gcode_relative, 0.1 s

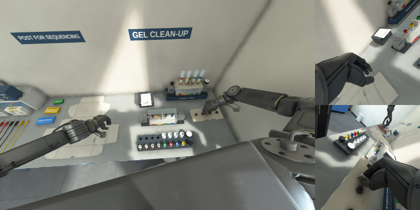R 383 -428 913, 0 -1 -100, 17 98 -1, 1, tips 12 32 104, 20 46 106, 4 46 105, -8 33 52, -17 33 46. L 411 196 980, 0 0 -100, -96 29 0, 12, tips 12 -27 105, 20 -52 105, 6 -51 105, -8 -34 55, -18 -33 50. Base. Head -14 56. Camera 122 -19 1531, 54 -13 -83, -24 -97 0

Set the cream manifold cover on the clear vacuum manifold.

T1 G91 G1 X5.0 Y20.3 Z3.6 A-0.1 B-0.4 C0.0 S0.0
T1 M100 (ring) 0.1 0.0 -1.4
T1 M100 (little) -0.5 -0.5 -1.5
T2 G91 G1 X0.0 Y0.0 Z0.0 A0.0 B0.0 C0.0 S12.6
